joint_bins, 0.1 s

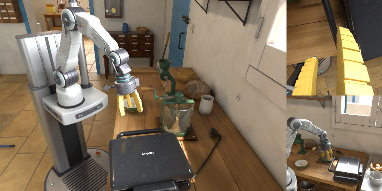R joints -10 20 106 41 -42, 490 73 197, 23 4 -97, 77 -62 15, 69. Torso joints 511. Camera 993 -407 672, -58 65 -49, 74 67 2

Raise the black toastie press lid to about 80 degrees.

129 134 130 119 126 174 128
